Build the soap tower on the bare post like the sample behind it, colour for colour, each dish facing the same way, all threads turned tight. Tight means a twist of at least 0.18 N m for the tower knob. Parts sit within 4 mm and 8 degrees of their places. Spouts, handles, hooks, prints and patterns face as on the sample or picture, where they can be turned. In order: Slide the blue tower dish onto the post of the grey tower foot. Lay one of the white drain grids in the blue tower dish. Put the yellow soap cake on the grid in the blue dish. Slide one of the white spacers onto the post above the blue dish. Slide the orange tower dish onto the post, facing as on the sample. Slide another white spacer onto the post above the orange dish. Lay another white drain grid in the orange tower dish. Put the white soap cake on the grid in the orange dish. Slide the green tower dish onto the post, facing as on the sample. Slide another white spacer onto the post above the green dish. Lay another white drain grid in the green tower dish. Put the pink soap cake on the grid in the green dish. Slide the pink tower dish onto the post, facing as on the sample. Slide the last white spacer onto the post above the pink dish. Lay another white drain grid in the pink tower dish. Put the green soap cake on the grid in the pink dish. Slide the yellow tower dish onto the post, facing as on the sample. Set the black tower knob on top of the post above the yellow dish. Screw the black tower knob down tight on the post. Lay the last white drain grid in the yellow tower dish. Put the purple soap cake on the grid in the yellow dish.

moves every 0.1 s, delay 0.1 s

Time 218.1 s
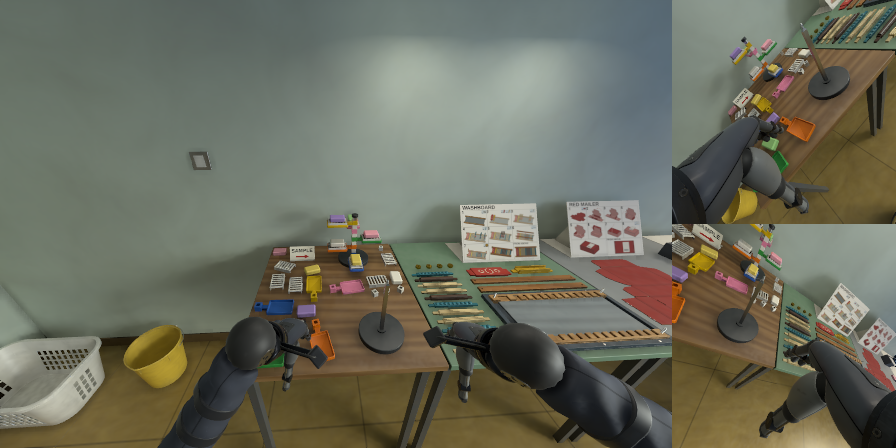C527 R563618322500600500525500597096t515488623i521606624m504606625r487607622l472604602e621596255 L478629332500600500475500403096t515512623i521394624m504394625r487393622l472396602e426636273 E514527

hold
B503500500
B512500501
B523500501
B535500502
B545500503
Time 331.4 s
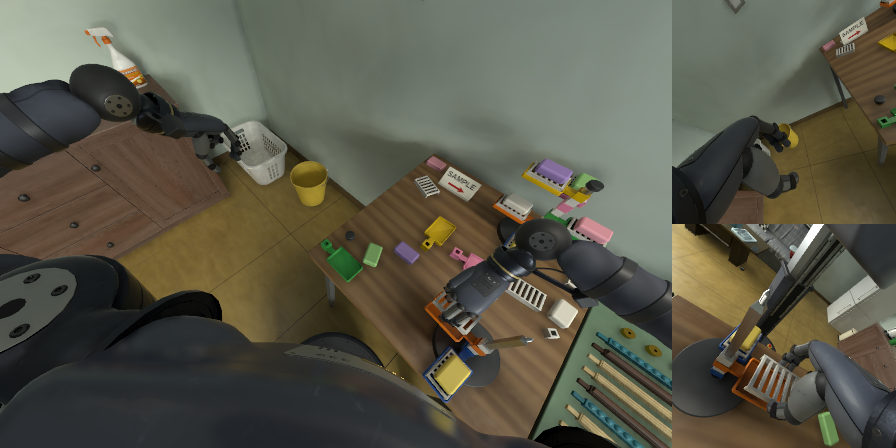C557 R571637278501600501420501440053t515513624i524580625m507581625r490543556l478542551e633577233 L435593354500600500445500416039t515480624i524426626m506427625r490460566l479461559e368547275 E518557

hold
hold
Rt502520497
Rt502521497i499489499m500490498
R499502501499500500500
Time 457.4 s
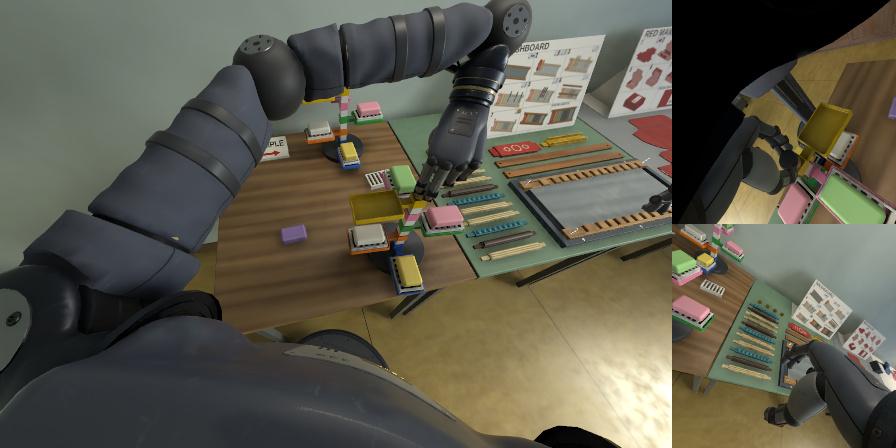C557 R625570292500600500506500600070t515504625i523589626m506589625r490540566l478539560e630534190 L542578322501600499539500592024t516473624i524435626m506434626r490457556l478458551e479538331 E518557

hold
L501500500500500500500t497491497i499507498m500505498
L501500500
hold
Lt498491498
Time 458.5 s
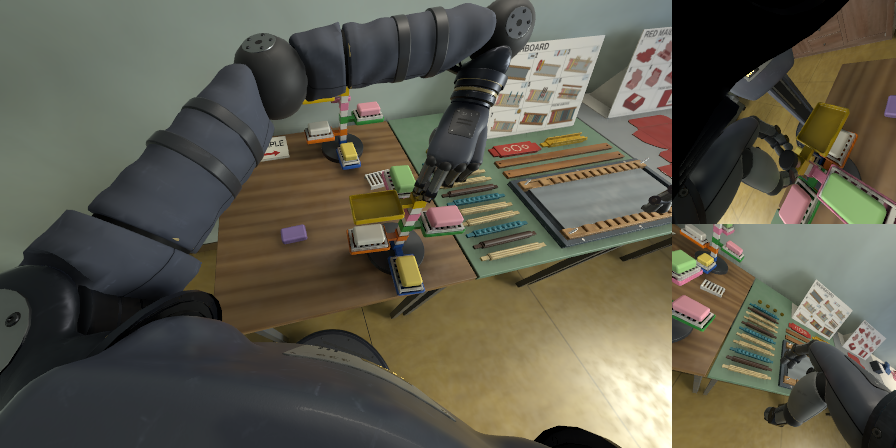C557 R625570292500600500506500600070t515504625i523589626m506589625r490540566l478539559e630534189 L542578322501600500538500593027t515475624i525434626m506433626r490457556l478458551e479538331 E518557

L501499500500498501500t500505500i499492500m500494500r500501502l500501501
L499500499500498500500t500503500i499493499l500502504
L498502499500498500500i499496499r500502506l500501503
L498502500500488500500i499500500r500501504l501501505
L499501500500468500500i500501500e473501510
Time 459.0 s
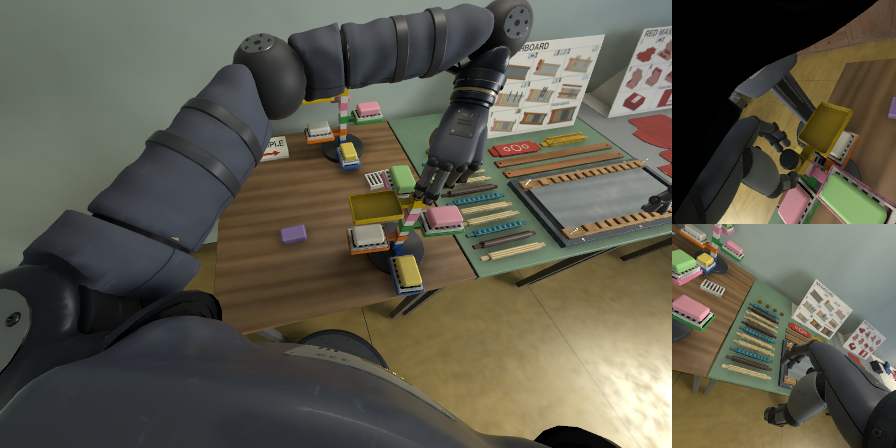C557 R625570292500600500506500600070t515504625i523589626m506589625r490540566l478539559e630534189 L542579321500600500533500594038t515479624i524426625m506426626r490459560l478460554e477538332 E518557

L499500500500453500500r500500502l500500503
L498500500500447500500r500500502l500500502e449495511
L498500500500446500500r500500502l500500502
L499499500500445500500r500500502e449487503
L500499499500446499500r500500502e453479498
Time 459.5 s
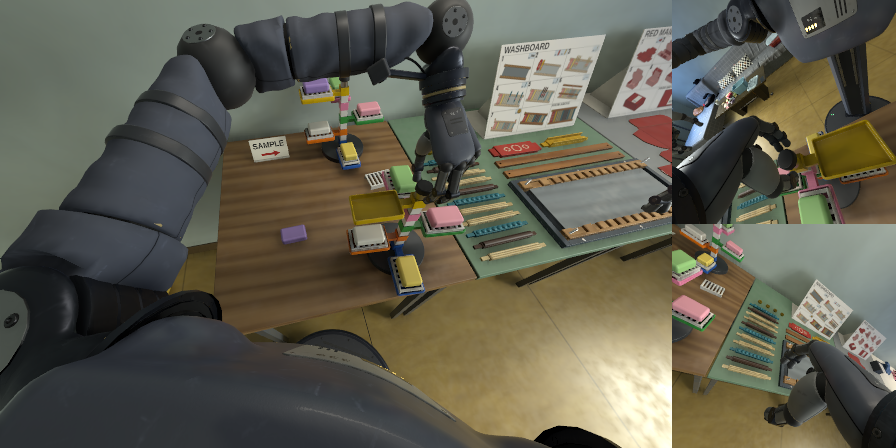C557 R625569292500600500506500600070t515504625i523589626m506589625r490540566l478539559e630534189 L542579322499600500440499580038t515479624i524427625m506426626r490459564l478460559e453535336 E518557

L500500499500447499500
L500500500500450499500r500501501l501501501e471463488
L500499500500456499500
L500499499500460499500e495447477
L500500499500462500500
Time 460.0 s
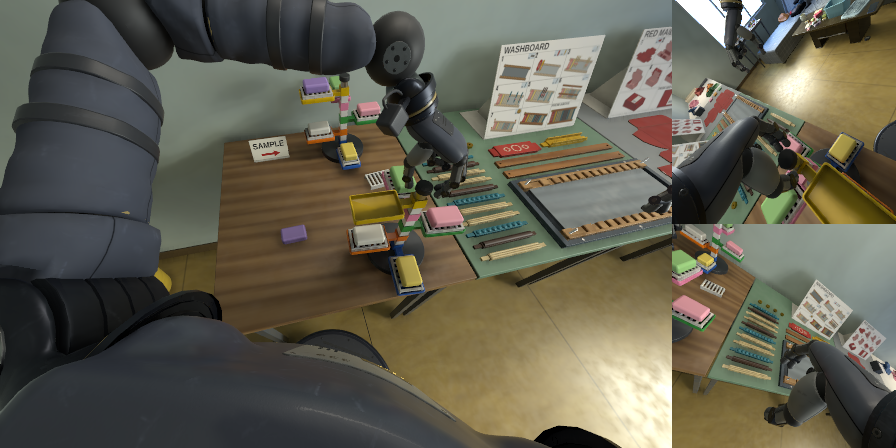C557 R625570292500600500506500600070t515504625i523589626m506589625r490540566l478539560e630534189 L542579322500600500401500513038t515479624i524427625m506426626r490460566l479461560e440514329 E518557

L500499499500463500500e516442466
L500499499500463500500
L500500500500462500500e525464472
L500500500500460500500e523485486
L501500501500458500500e523500498
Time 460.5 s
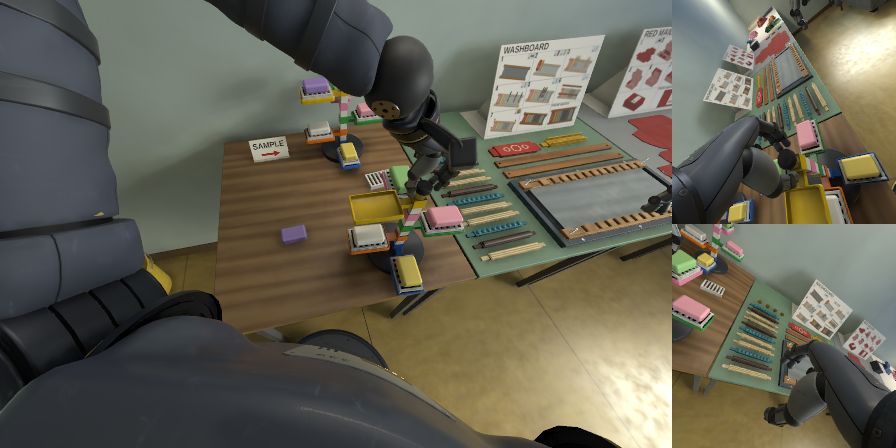C557 R625570292500600500506500600070t515504625i523589626m506589625r490540566l478539559e630534190 L542579322499600500415499447038t515479624i524427625m506426626r490460566l479461560e451493315 E518557

L501500501500453499500e530506503
L501500501500449499500
L501500499500446500500
L501500498500445501500e548500484
L501500498500446500500e542520501
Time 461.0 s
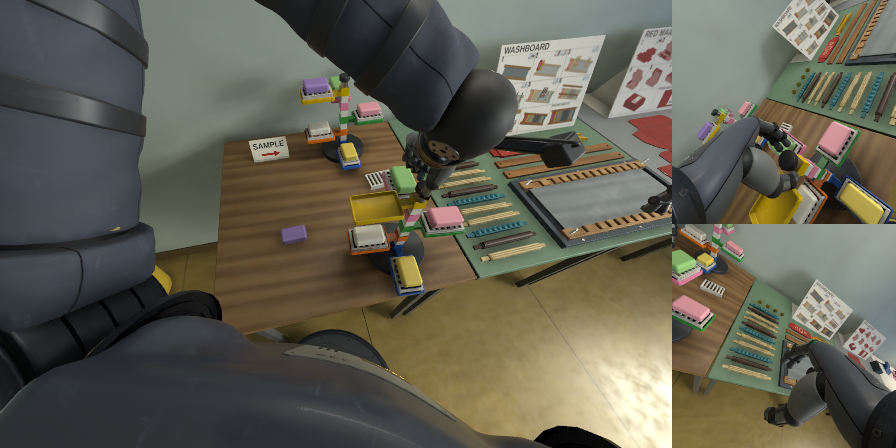C557 R625570292500600500506500600070t515504625i523589626m506589625r490540566l478539560e630534189 L542579322500600500489500401038t515479624i524427625m506426626r490460566l479461560e471493311 E518557

L500500500500448500500t500497500i500503500m500504499e534538518
L498501501499465501500t500496500i500504500m500506499e521534518
L498502500499485501500t500496500i500504500m500505500e509519511
L499501499499496500500t500497500i500504500m500504500e502511507
L500500498499498500500t500501500i500504500m500504500e500509506
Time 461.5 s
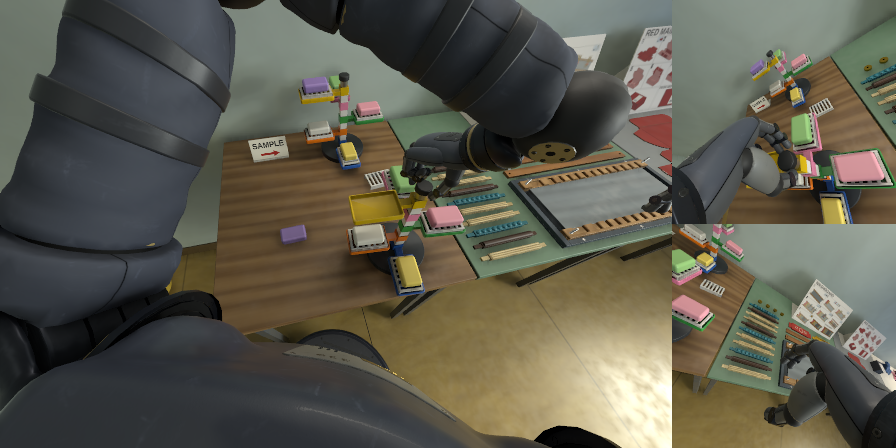C557 R625570292500600500506500600070t515504625i523589626m506589625r490540566l478539559e630534189 L542579321500600500549500413029t515476624i524431625m506432625r490460566l479461560e480506317 E518557

Lt500502500i500504500e500509506
L500500500500501500500t500497500i499501500m500501500e499509507
L500500500500518500500t501488498i499504499m500505498r500499498l500499498e487514515
L500500499500537500500t502480495i499507498m500508497r500500497l501500497
L499500500500547500500t501481494i499509497m500510496r500500497l501500497
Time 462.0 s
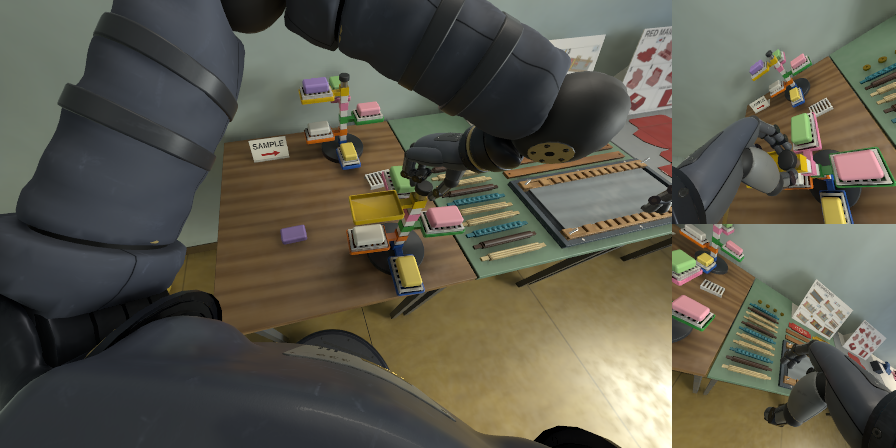C557 R625570292500600500506500600070t515504625i523589626m506589625r490540566l478539559e630534189 L542579321499600500534500406025t516474624i523433625m506433625r490460565l479461559e475511323 E518557

L499500500500550500500t501480494i499511497m499511496r500500497l501500497e458511519
L500500500499550500500m499511496r500500497
L500500500499550500500r500500497l500500498
L500500500500550499500i498509497r500500497l500500498e453518512
L500500500500550499500t500482495i499508498m500509497l500500498
